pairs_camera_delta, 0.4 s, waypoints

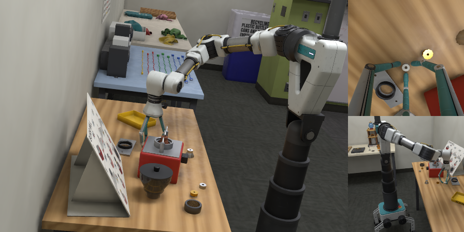R -110 128 1881, -14 93 34, 40 36 -84, 34, tips 0 -23 199, 21 12 200, -21 12 199. Base. Camera 772, 14 -93 -33

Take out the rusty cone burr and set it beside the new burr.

position x=+4 y=-19 z=-13 grip=+1 thumb thumb_x=+0 thumb_y=+0 thumb_z=+0 index index_x=+1 index_y=+0 index_z=+0 middle middle_x=-1 middle_y=+0 middle_z=+0 | base forward=+0 left=+0 turn_left=+0.0
